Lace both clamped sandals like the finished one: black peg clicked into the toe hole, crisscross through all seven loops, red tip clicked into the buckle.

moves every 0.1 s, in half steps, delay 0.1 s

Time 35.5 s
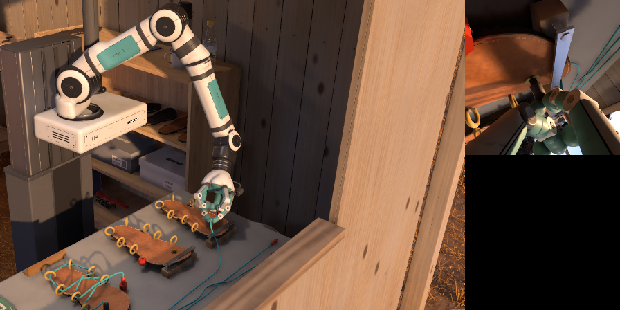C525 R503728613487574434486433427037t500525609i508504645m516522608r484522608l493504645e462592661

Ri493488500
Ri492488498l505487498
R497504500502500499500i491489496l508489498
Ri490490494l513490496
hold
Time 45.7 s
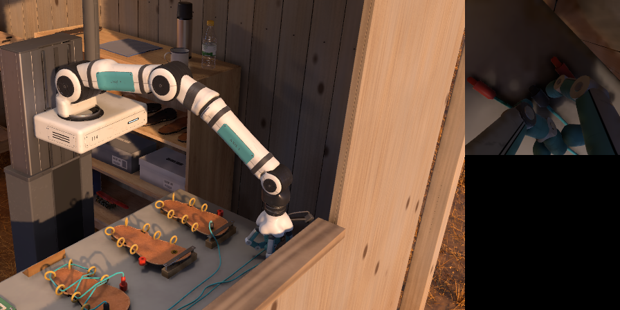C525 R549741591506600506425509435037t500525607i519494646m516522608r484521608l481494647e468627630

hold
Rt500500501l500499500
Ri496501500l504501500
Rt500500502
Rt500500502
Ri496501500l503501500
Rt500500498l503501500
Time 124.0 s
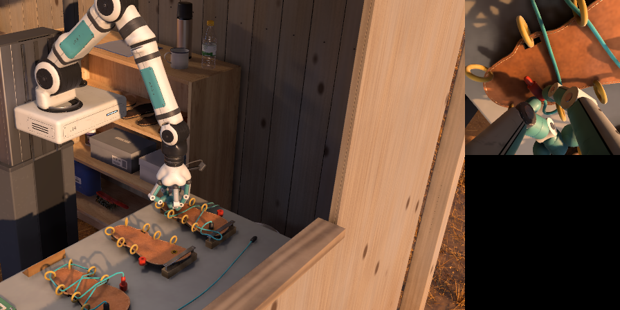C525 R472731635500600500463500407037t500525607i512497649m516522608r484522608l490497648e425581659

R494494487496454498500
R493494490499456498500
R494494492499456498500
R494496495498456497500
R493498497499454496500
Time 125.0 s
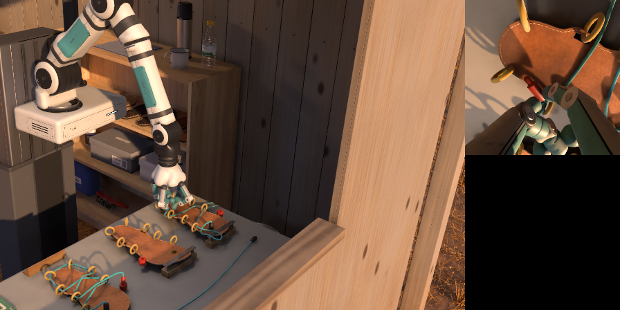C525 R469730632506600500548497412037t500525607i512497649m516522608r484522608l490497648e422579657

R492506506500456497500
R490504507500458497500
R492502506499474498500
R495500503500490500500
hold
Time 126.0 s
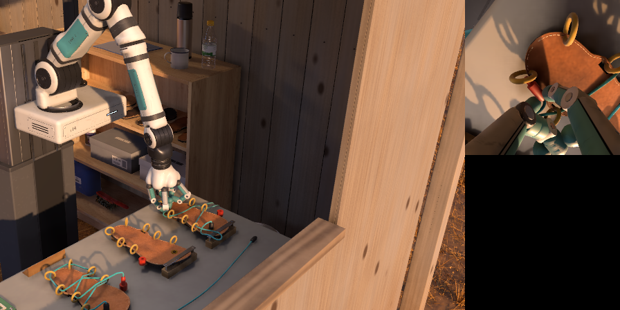C525 R465732635513599507567497425037t500525607i512497649m516522608r484522608l490497648e419578655

R485500503508526490500
R485500506506526491500
R486500505504524492500
R487500506501522492500
R490500507501520492500
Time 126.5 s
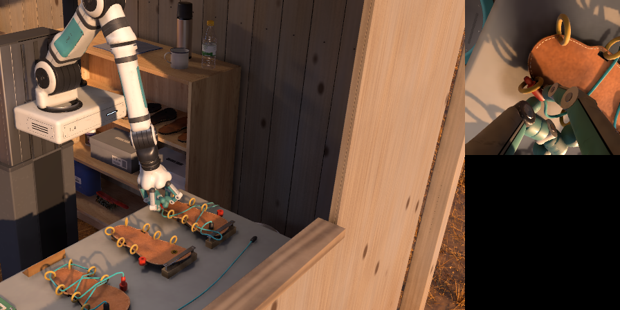C525 R462733636523597508547496412037t500525607i512497649m516522608r484522608l490497648e417577654

R491500509503520493500
R490500507503520493500
R492500506500520493500
R493500505499514496500
R497498502
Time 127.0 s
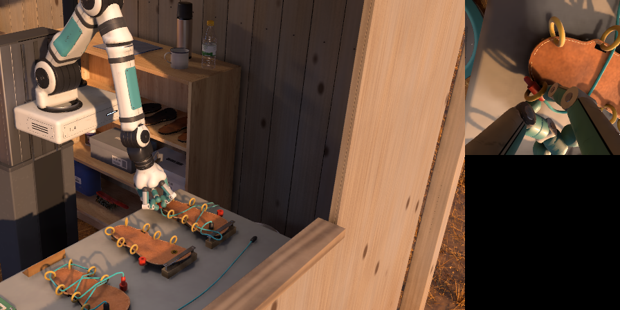C525 R460733637529596505532495405037t500525607i512497649m516522608r484522608l490497648e416576654

hold
hold
Rt500500502i499500500l496499500
Ri500500501
Ri499500500
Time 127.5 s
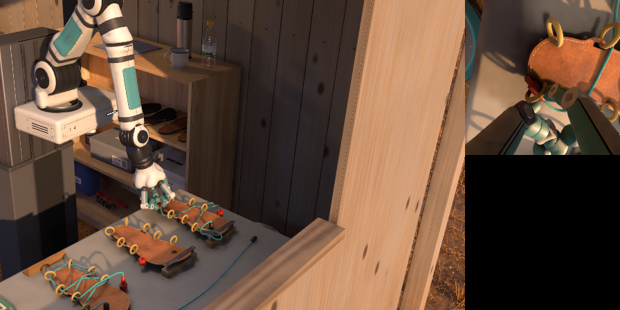C525 R460733638530595504530495405037t500525608i512498649m516522608r484522608l489497648e416576654

Rt500500499i500500499l497498500
Rt500499499i501499500l499499500
Ri502499500
Rt500500499i501499500
hold
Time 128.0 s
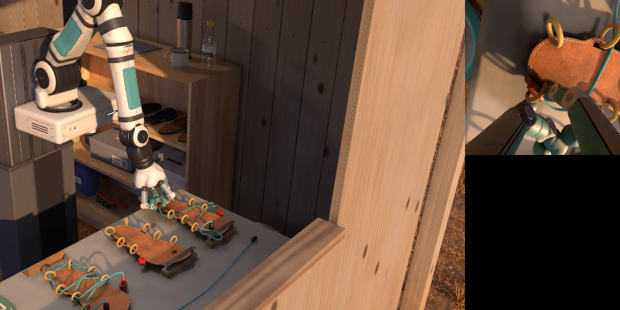C525 R460733638530595504530495405037t500525607i512498649m516522608r484521608l486496648e416576654

Rt500500501i499500500
Ri498500500
Rt500500502i497500500
Rt500500502i499500500
hold
R498498497t500500498i501499500
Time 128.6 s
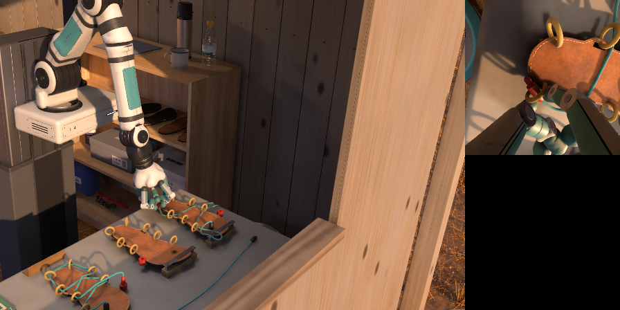C525 R460733638530595504530495405037t500525609i511498649m516522608r484522608l486496648e416576654

Rt500499499
Rt500499499i502499500
Rt500500499i503498500
Ri503498500l499499499
Rt500500501i503498500l498499500
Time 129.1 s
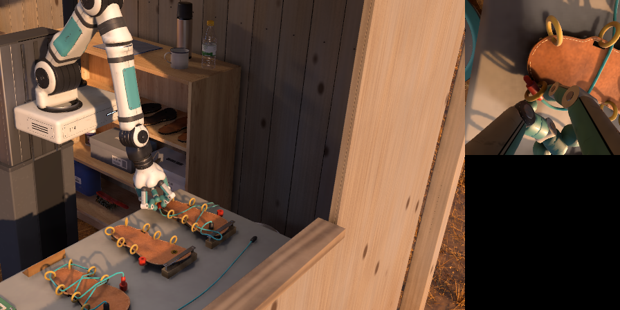C525 R460733637530595504530495405037t500525606i513496648m516522608r484521608l486496648e416576654

Ri503498500l498499500
Rt500500502i503499500l499500499
Rt500500502l500500499
Ri503498500
Rt500500499i501499499
Ri500500499
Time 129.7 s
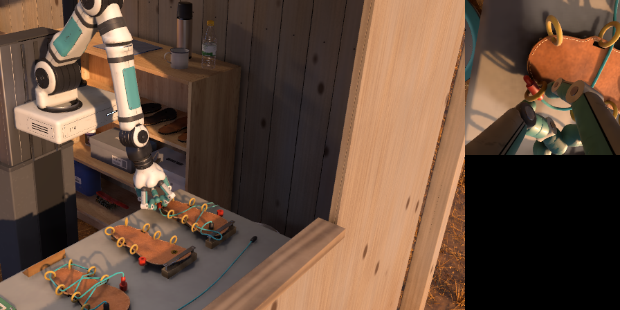C525 R460733637530595504530495405037t500525608i517495648m516522608r484522608l485495647e416576654

Ri498500498
Rt500500499i497500498
Ri498500499
Rt500500501
R497500500i500500501
Rt500500502
Rt500500502
R497496500502500499500
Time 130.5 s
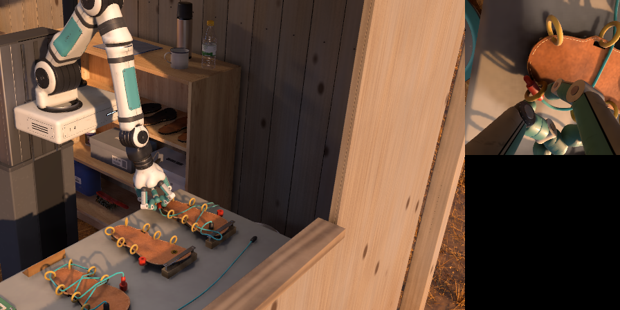C525 R460733637530595504530495405037t500525608i515495647m516522608r484522608l485495647e416576654

R492486499510502490500t500500499
R486478498516504481500t500499499
R483480504512504479500
R488490511503502480500t500500499
R489496515500500483500
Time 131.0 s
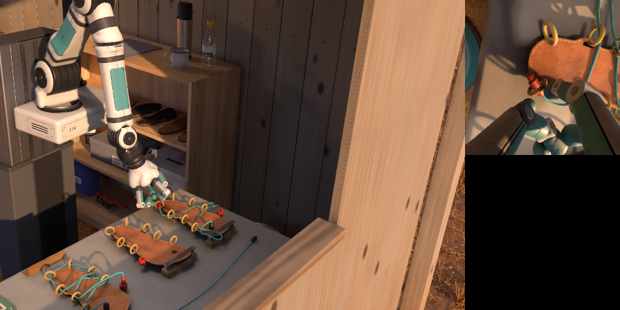C525 R458730638541590511527499404037t500525607i515495647m516522608r484521608l485495647e411575651

R489498515499500484500t500500501
R487504519496504483500
R487510524493506483500t500500502
R497518517495504489500t500500502
R509520509
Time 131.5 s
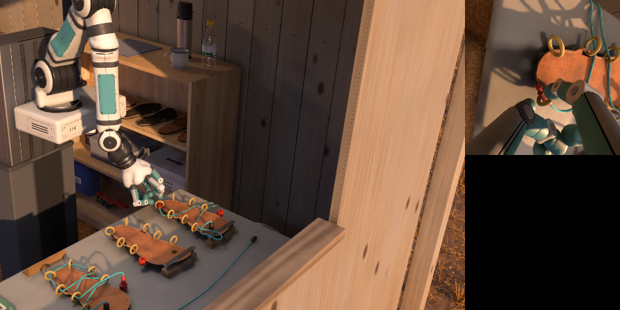C525 R456731643555583506524492403037t500525608i515495647m516522608r484522608l485495647e413578648

R511518505t500500498
R507512503t500499499
R501506502t500499499
Rt500500499
hold
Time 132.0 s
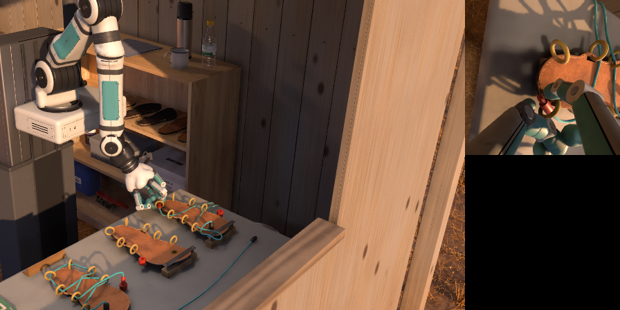C525 R458735644555583506524492403037t500525607i515495647m516522608r484521608l485495647e417581646

Rt500500501
Ri496501500l504501500
Rt500500502
Rt500500502
Ri496501500l504501500
Rt500500499
Ri496501500l504501500
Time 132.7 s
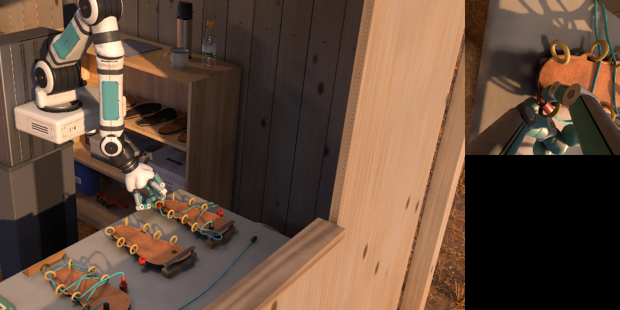C525 R458735644555583506524492403037t500525608i511496647m516522608r484522608l489496647e417581646

Ri496502499
Rt500500499i495502498
Ri493502496l504501499
Rt500500501i492502496l505502498
Rl506502497
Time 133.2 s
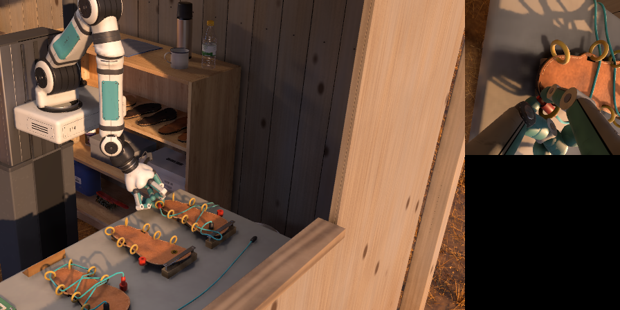C525 R458735644555583506524492403037t500525606i509497648m516522608r484521608l489497648e416581646

Rt500500502i492501496l508501496
hold
R497498500501502502500
R500496503505504511500
R502494506511506519500
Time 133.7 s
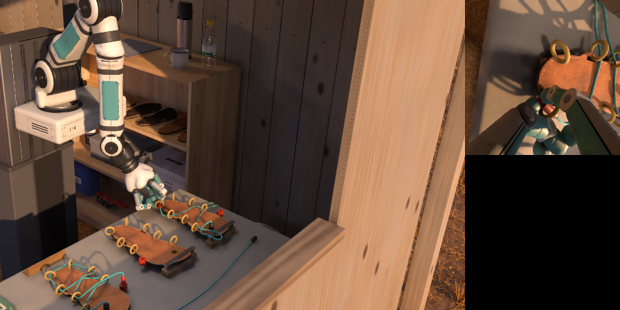C525 R458735644554584507523493403037t500526608i509498647m516522608r484522608l490498648e416580648

R503492508514506524500
R500494507513506525500
R501492504512510524500
R502492506511514522500
R502492506511516519500
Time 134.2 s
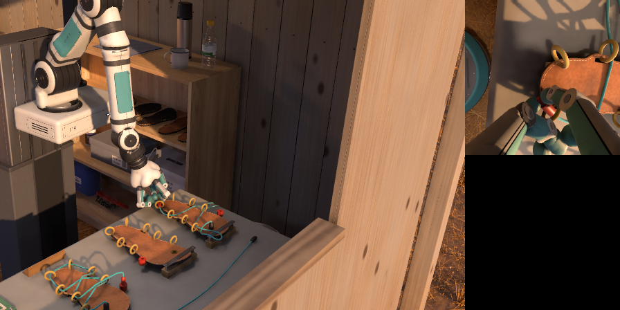C525 R459733646536593513516508402037t500526608i509498647m516522608r484521608l490498648e416577654

R503494505511518519500
R503494505510518518500
R503494505507518517500
R502494506509520516500
R503496505509520516500
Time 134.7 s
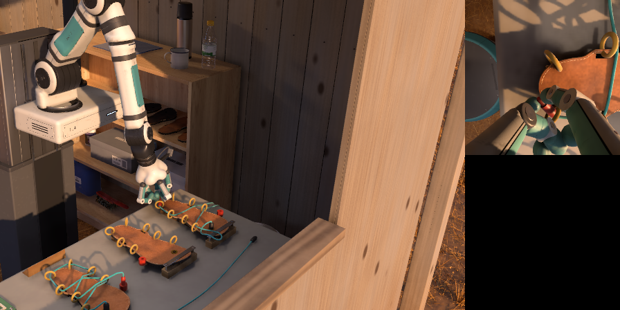C525 R460732647524596516500517401037t500526608i509498647m516522608r484521608l490498648e417576656

R502494506511508516500
R500492510515490518500
R496490515518480519500
R496490515518478519500
R495492511512484514500
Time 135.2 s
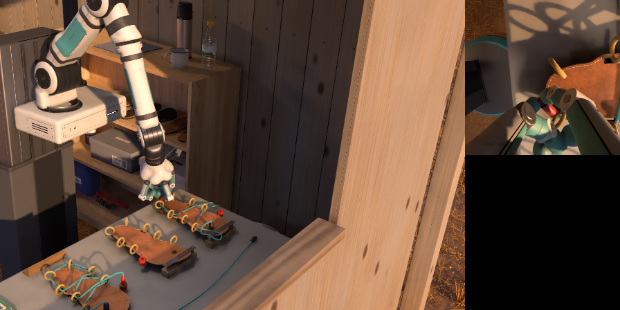C525 R460730650506596529497529404037t500526608i509498647m516522608r484521608l490498648e420579656

R495496503506492505500
R496498501
hold
R500498500500500500500
hold
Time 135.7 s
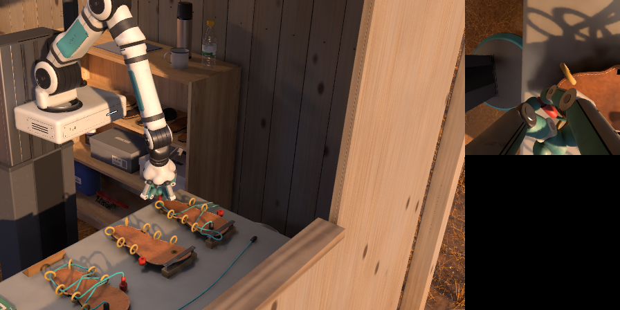C525 R460730651500594533501533406037t500526608i509498647m516522608r484521608l490498648e421579655

R498496501
R502486513508506501500
R506474525517512500500
R507466531520516501500
R506464533519514499500
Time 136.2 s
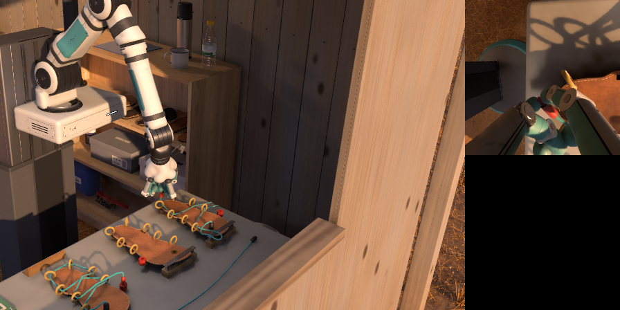C525 R461726655501592540496540408037t500526608i509498647m516522608r484521608l490498648e420578656

R506464533519510499500
R505464531516510499500
R506460530513508498500
R507458531513506498500
R507458531513504498500
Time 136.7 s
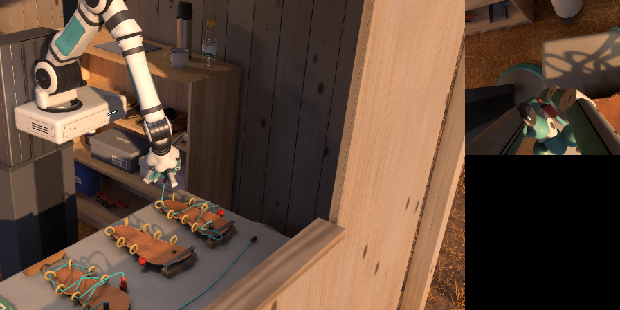C525 R463717663506586551488551415037t500526608i509498647m516522608r484521608l490498648e417575658

R505456531512504499500
R505454531512504499500
R506452533512504499500
R507450534510504498500
R507450534510504498500
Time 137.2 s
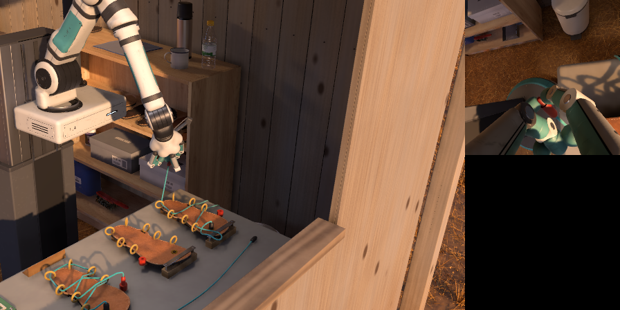C525 R466704673509579560485561422037t500526608i509498647m516522608r484521608l490498648e410569665

R507448534510502498500
R507446534509502499500
R509444533509502499500
R509444533509504499500
R509444533509504499500
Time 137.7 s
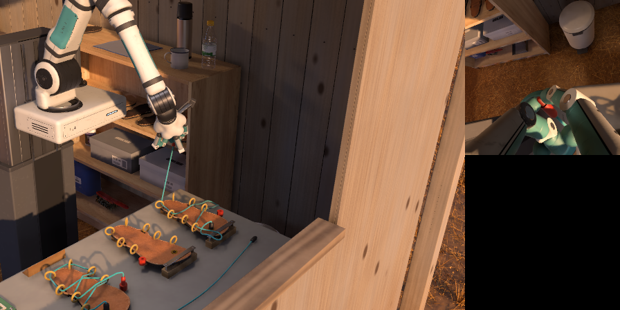C525 R469692681512575565484566427037t500526608i509498647m516522608r484521608l490498648e404565670

R507442534508502497500
R509440533506502498500
R509440533506502498500
R509440533506502498500
R510440532506502498500
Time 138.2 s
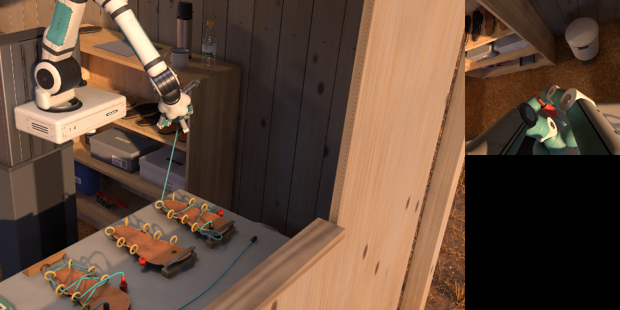C525 R472675692515570570483571432037t500526608i509498647m516522608r484521608l490498648e394560678

R510440532506502498500
R509440530504502499500
R507440531504502499500
R507442531506502498500
R509442530506504498500
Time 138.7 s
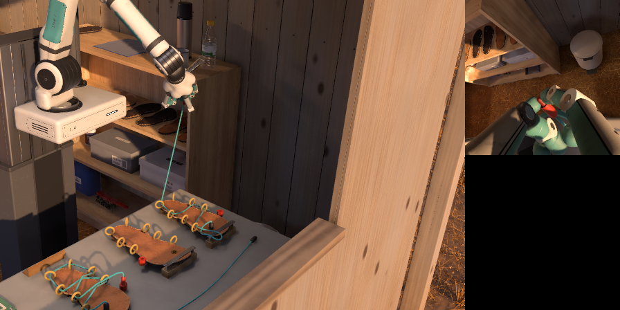C525 R475659701517567572482574435037t500526608i509498647m516522608r484521608l490498648e385558683

R509442530
R509442530504502499500
R509442530506502498500
R511442529
R507446527504502499500
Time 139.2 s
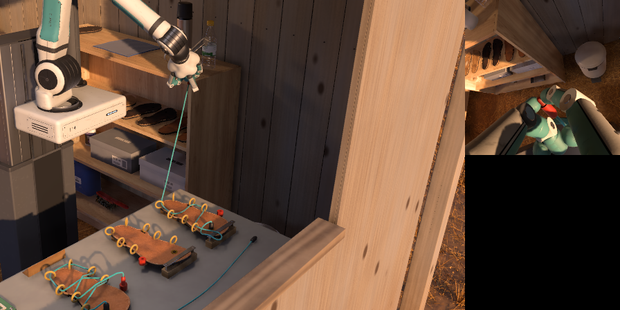C525 R479644709519564574482577438037t500526608i509498647m516522608r484521608l490498648e378558686

R504466517
R501486504
hold
hold
hold
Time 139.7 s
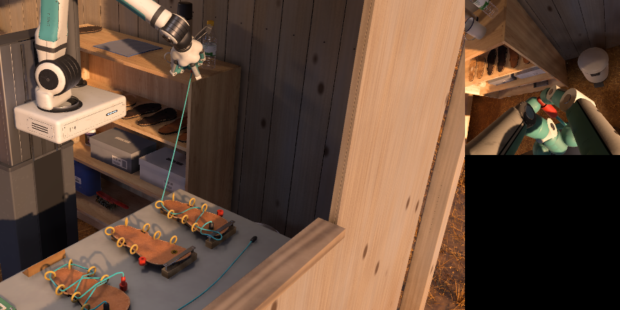C525 R480638712520563575481577440037t500526608i509498647m516522608r484521608l490498648e376557686

hold
R496500498
hold
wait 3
R495544482488506504500
R490590465476514507500
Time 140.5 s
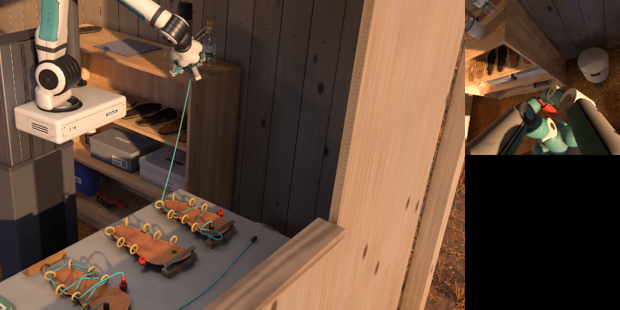C525 R480639712520564574481577439037t500526608i509498647m516522608r484521608l490498648e377557686

R487612458471516508500
R487610458471516511500
R488610459472518512500
R488610459472520512500
R488610459470520513500
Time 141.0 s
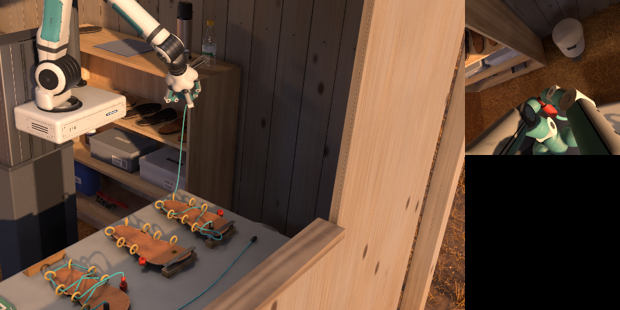C525 R477669701522582553464557426037t500526608i509498647m516522608r484521608l490498648e384558685

R490608458470522513500
R495606457472526515500
R496604456474532518500
R499598457475536520500
R503590459477538519500
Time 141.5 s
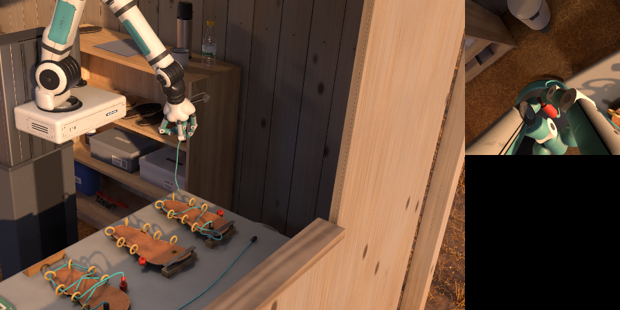C525 R476699689518595526439531427037t500526608i509498647m516522608r484521608l490498648e401562683

R505580462478540518500
R508572463481542518500
R516564460484544519500
R523558457487544516500
R533550453490546517500
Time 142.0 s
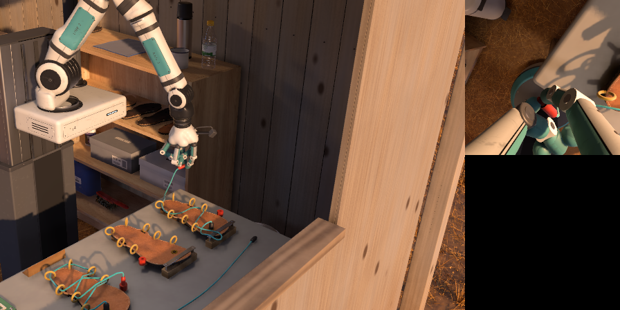C525 R479720678506600505413507452037t500526608i509498647m516522608r484521608l490498648e422573681

R545544449493546515500
R555532447495542511500
R563520446497538507500
R566510448498534501500
R568504450498530501500
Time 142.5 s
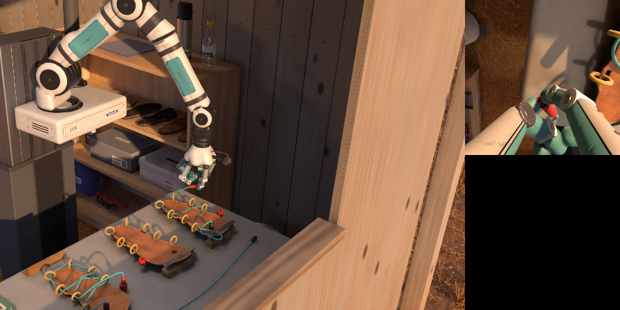C525 R493729664495600500401495488037t500526608i509498647m516522608r484521608l490498648e436586674

R569500449500524500500
R569498449499518498500
R568498450499514498500
R569496452499512498500
R568496450
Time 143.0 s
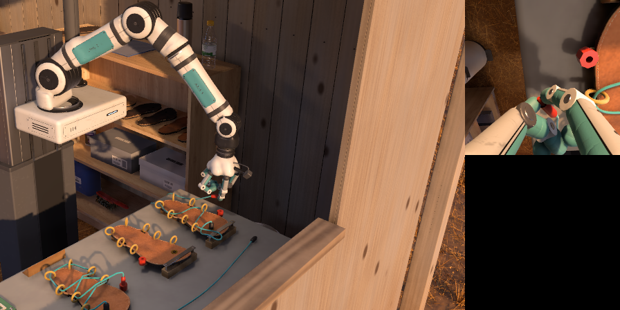C525 R510730652495600501400495506037t500526608i509498647m516522608r484521608l490498648e443595669

R566494451499504498500
R564494452
R564494452
R563494454500500497500
R558494457
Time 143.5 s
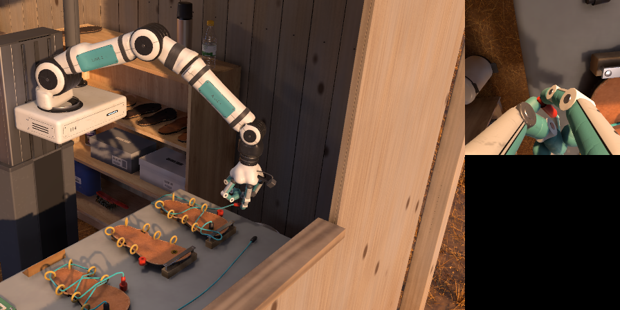C525 R529729639495600500401495510037t500526608i509498647m516522608r484521608l490498648e450610663

R535496473
hold
hold
hold
hold
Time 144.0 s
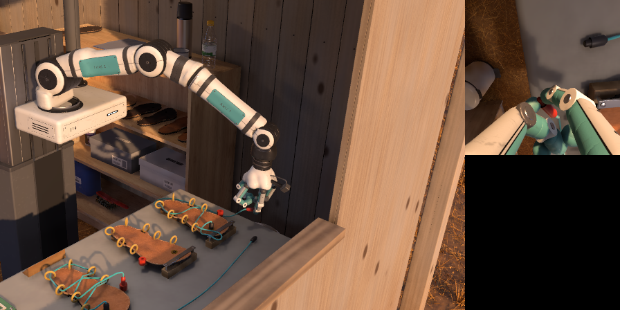C525 R537728633496600501401496510037t500526608i509498647m516522608r484521608l490498648e452619661

R499498498
R493478507
R484446523499498496500
R473422538500496493500
R462420546501494494500
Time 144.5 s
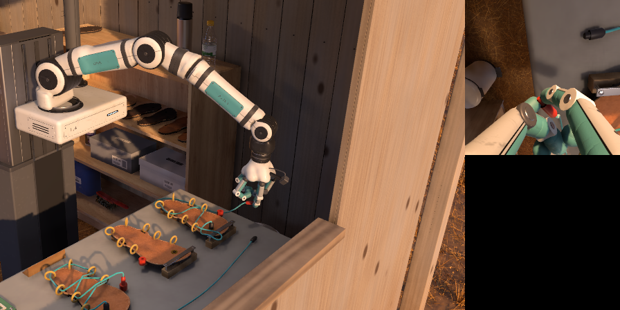C525 R535719637499600500400499509037t500526608i509498647m516522608r484521608l490498648e449608664

R451436552500496497500
R441454556499496498500
R431470558500496500500
R422482560500496500500
R415492553500494500500
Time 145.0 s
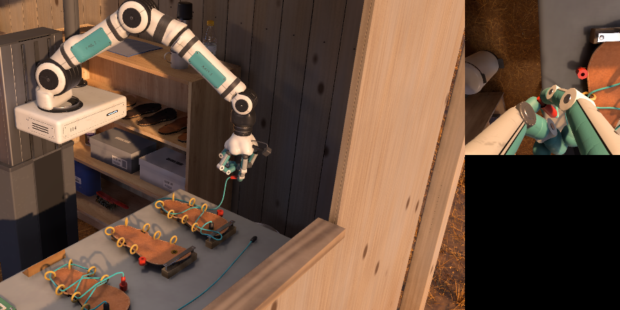C525 R521709651501600500400501505037t500526608i509498647m516522608r484521608l490498648e439590670

R409500544501492502500
R406506534503490500500
R404510523503490500500
R402514513501488502500
R403518505498486501500
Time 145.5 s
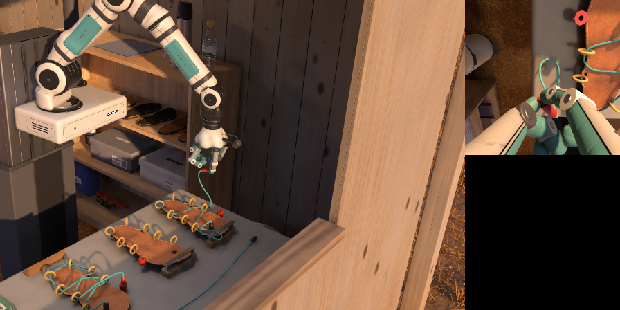C525 R497710661501600501400501497037t500526608i509498647m516522608r484521608l490498648e426577675

R407520497498486501500
R411522492501488502500
R415524484501492502500
R421524477500494503500
R429524472500494503500
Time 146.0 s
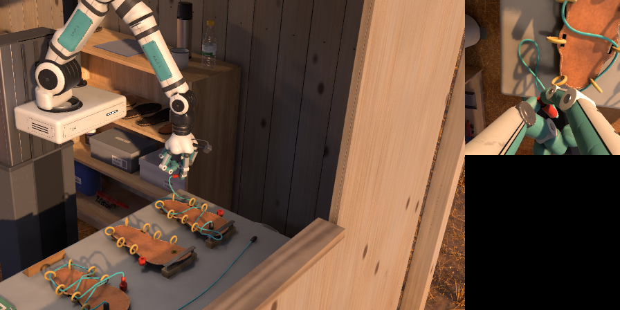C525 R471717658500600500401500486037t500526608i509498647m516522608r484521608l490498648e416570674

R437524466500496503500
R448524458500502503500
R463526455498508501500
R488524455499514498500
R515518462500518497500
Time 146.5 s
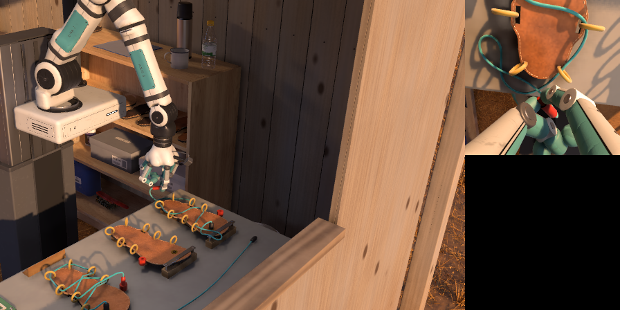C525 R460723649499600500401499488037t500526608i509498647m516522608r484521608l490498648e416571669

R531514468501518494500
R534514476501514494500
R533516481499510496500
R531516488499506496500
R528514490499504496500
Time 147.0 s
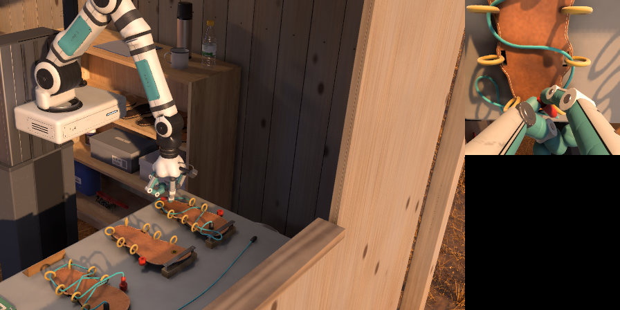C525 R470729642503600501400503502037t500526608i509498647m516522608r484521608l490498648e422577663

R526512492499504496500
R517514496500502493500
R506514498501500487500
R496512498499500488500
hold
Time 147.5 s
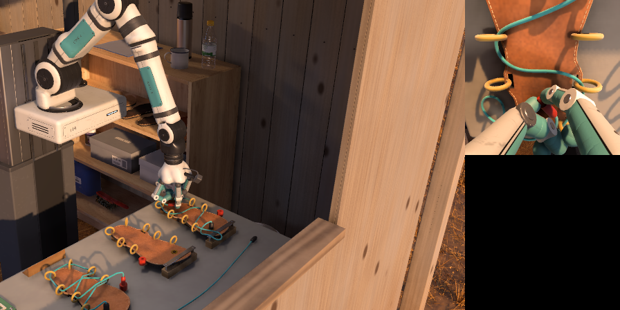C525 R474733640510599500401510503037t500526608i509498647m516522608r484521608l490498648e425580661

hold
hold
hold
Ri503499501l497499500
Rt500499499
Ri503499500l497499500
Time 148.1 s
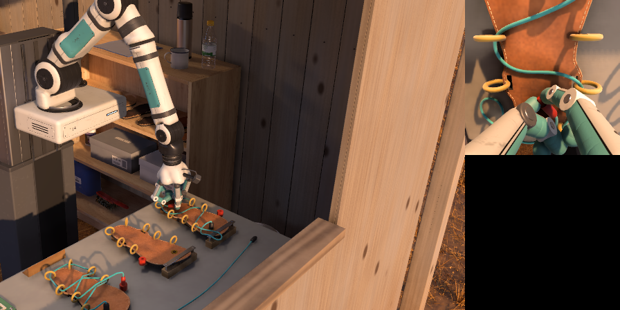C525 R474733640511599500401511503037t500526608i510498648m516522608r484521608l489497648e425580661

Ri504499500l497499501
Rt500500499i503499500l498499500
Ri503498500l497498500
Rt500501500i503498500l497498500
Rt500500501i503498500l498499500
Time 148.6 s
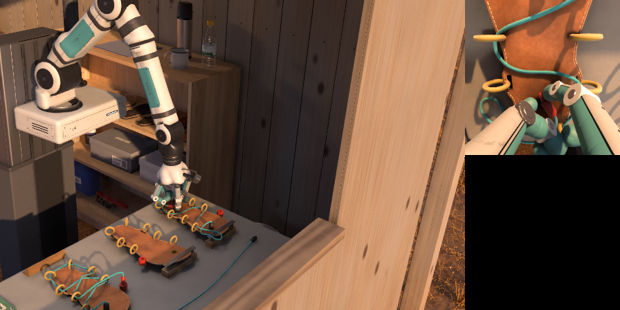C525 R474733640511599500401511503037t500525606i514496648m516522608r484521608l485496648e425580661

Rt500500502i502499500l499500499
Rt500500502i500500499l500500499
Rl501500499
Rt500500499
R497494500502498499500t500499499
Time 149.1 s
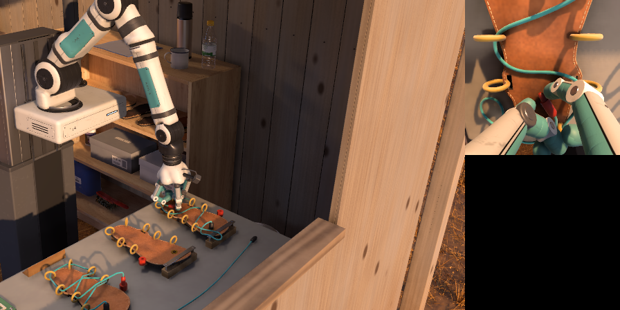C525 R474733640511599500401511503037t500526608i515495647m516522608r484522608l484495647e425580661

R494474499500484500500
R492456499500464500500t500500499
R490462497498440501500
R492480496500422503500t500500501
R495492496500414503500
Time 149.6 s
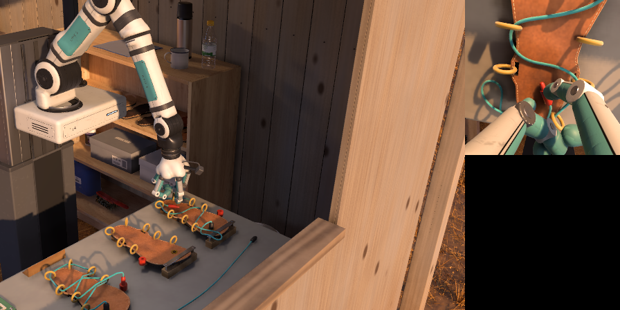C525 R473726640510599502403511478037t500525607i515495647m516522608r484521608l485495647e420576662

R495496496498412501500t500500502
R493498497497412502500t500500502
R493498497497412502500
R496498498496412501500t500500499
R494498499496412501500
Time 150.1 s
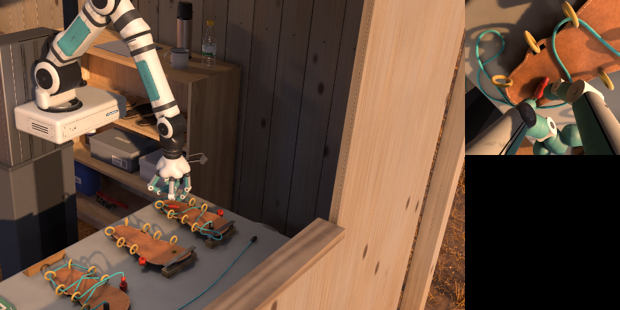C525 R472725640504600506448507415037t500525608i515495647m516522608r484522608l485495647e421577661

R496498501497412500500
R496498501497412500500t500500499
R496498501496412498500
R494498502496412498500t500500501
R491498501496412498500
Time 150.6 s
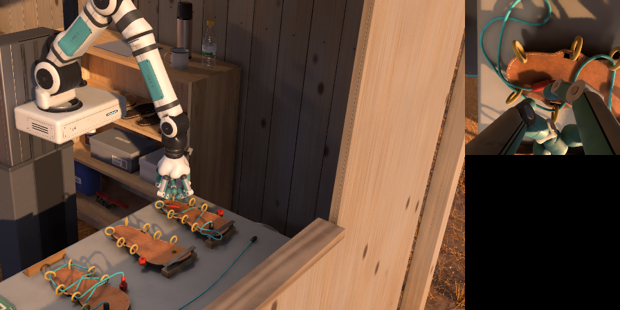C525 R471725640500600504527504404037t500525607i515495647m516522608r484522608l485495647e422577662

R491500501496414498500t500500502
R491506501498416497500
R492512503498422497500
R494508502499452498500t500499499
R497502500499482498500
